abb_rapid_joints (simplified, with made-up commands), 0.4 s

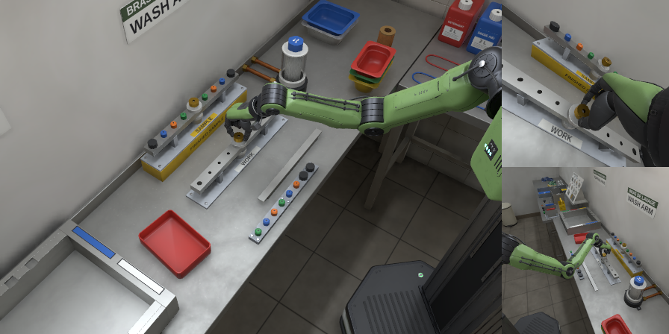R joints 32 24 75 -77 34, 622 -407 95, 0 0 -100, 74 -67 0, 14, tips 11 26 125, 20 65 126, 6 45 69, -10 42 61. Torso joints 776. Base. Camera 736 567 1183, -10 -61 -79, -99 14 1
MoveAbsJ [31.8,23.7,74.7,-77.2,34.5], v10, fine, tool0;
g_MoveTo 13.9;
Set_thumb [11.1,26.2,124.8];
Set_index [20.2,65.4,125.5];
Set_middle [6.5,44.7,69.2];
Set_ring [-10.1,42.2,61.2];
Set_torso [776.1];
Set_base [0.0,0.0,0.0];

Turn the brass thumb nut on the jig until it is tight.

MoveAbsJ [31.9,23.7,74.7,-77.3,34.5], v10, fine, tool0;
g_MoveTo 17.6;
Set_thumb [18.1,22.4,123.7];
Set_index [14.0,70.7,125.1];
Set_middle [6.5,44.7,68.4];
Set_ring [-10.1,42.2,61.3];
Set_base [-0.2,0.0,0.0];
